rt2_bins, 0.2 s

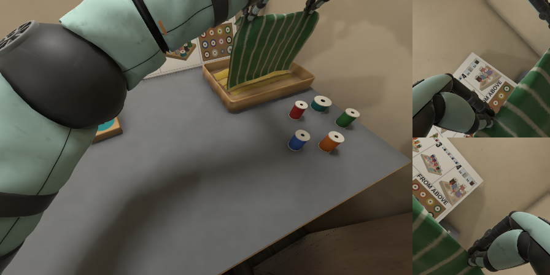R 792 -255 195, 40 13 -91, 85 31 42, 0, tips 12 32 105, 18 40 105, 3 41 106. L 727 -98 199, 41 7 -91, -90 -15 -41, 0, tips 12 -34 105, 18 -41 105, 3 -40 106. Base. Head 0 28. Camera 306 -2 313, 60 0 -80, 0 -100 0

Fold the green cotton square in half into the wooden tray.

0 118 124 141 128 128 128 255 128 128 128 128 128 128 128 128 128 118 124 140 128 126 128 255 128 128 128 128 128 128 128 128 128 128 128 128 128 128
